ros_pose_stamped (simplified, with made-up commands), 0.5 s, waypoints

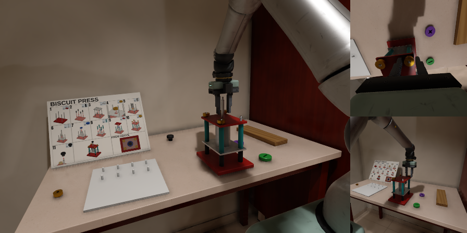R 591 -66 195, 1 0 -100, -8 -100 0, 36. Base. Camera -114 386 387, 92 -31 -24, -34 -94 -6
pose: {position: {x: 0.5911, y: -0.0661, z: 0.1951}, orientation: {x: -0.999, y: 0.038, z: -0.003, w: 0.002}}
gripper: {position: 0.0358}
base: {forward: 0.0000, left: 0.0000, turn_left: 0.000}

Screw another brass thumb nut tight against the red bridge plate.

pose: {position: {x: 0.5915, y: -0.0668, z: 0.1937}, orientation: {x: -0.947, y: -0.322, z: -0.002, w: 0.003}}
base: {forward: 0.0000, left: 0.0001, turn_left: 0.000}
